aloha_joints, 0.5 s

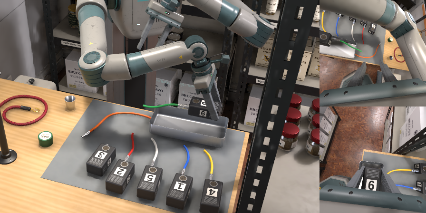R joints 81 21 -74 99 74 -84 -154, 654 26 125, 24 29 -93, 77 -64 0, 60. L joints 86 6 -59 128 -97 95 100, 398 -138 265, 13 -51 -85, -33 -83 44, 51. Torso joints 610. Camera 1757 -732 1174, -71 34 -62, 40 91 4
[1.493, 0.100, -1.025, 2.227, -1.701, 1.652, 1.749, 0.39, 1.418, 0.359, -1.288, 1.726, 1.292, -1.464, -2.697, 0.46, 0.610]

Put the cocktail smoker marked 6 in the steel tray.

[1.493, 0.100, -1.024, 2.228, -1.701, 1.652, 1.749, 0.39, 1.397, 0.343, -1.306, 1.706, 1.275, -1.442, -2.736, 0.39, 0.610]
